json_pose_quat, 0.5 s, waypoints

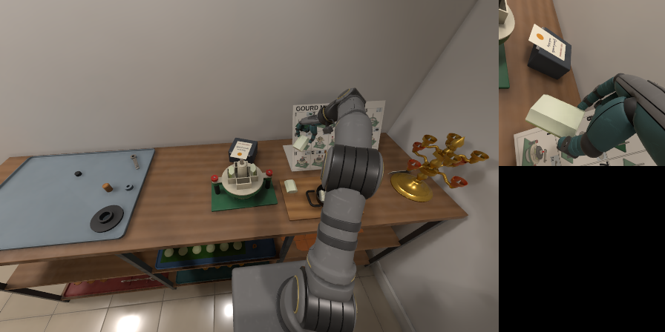R 573 -126 206, 3 -3 -100, 77 64 1, 27, tips 13 11 104, 13 65 105, 6 37 55. Base. Head -6 47. Camera 19 150 660, 68 -7 -73, -10 -99 0
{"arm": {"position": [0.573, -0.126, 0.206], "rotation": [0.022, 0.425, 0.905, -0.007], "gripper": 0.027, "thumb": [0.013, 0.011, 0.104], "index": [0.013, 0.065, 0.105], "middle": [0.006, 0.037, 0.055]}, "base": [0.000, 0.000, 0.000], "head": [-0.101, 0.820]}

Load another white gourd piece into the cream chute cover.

{"arm": {"position": [0.575, 0.008, 0.207], "rotation": [0.189, 0.191, 0.963, -0.033], "gripper": 0.012, "thumb": [0.013, 0.018, 0.103], "index": [0.013, 0.058, 0.104]}, "head": [-0.103, 0.820]}
